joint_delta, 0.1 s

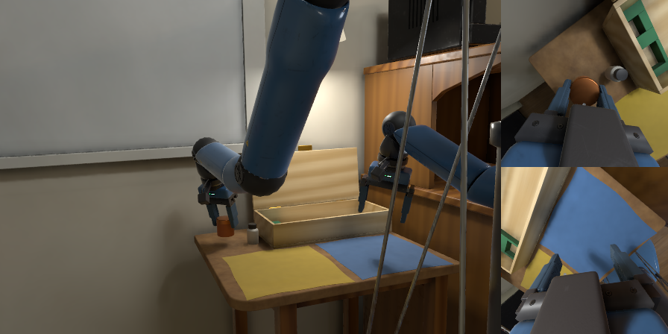R joints -18 -7 127 -5 -106 61, 411 -125 838, 26 0 -97, -68 -71 -18, 94. L joints 8 28 71 16 -86 -52, 651 231 790, 24 -24 -94, -71 -71 0, 50. Torso joints 629. Base. Camera -437 484 1107, 95 -29 -14, -30 -95 -3

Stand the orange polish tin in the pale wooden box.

L494507561503430503490 B500500500
